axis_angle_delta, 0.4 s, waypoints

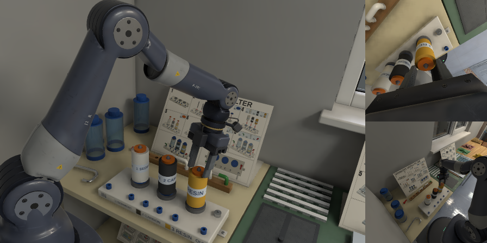R 441 -200 175, -24 9 -97, -34 -94 -1, 52. Base. Camera -217 -490 686, 79 42 -45, 50 -87 6

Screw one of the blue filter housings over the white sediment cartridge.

position: 0.4 1.1 3.0; rotation: -0.10 -0.15 0.98 2.1; gripper: 6.2
base: 0.0 0.0 0.0
